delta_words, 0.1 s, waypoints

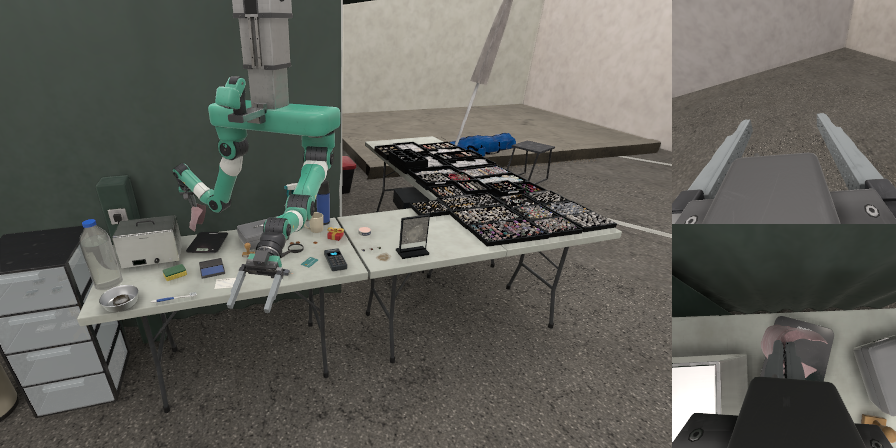R -748 847 1869, -5 91 42, 99 0 13, 2. L -207 593 736, -17 34 -92, -98 0 18, 80. Base. Camera 1814, 0 46 89, 100 0 0

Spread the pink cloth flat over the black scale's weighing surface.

R left 32 down 42 near 14 tipnear 2 cw 10 close 2 L up 1 B500500500
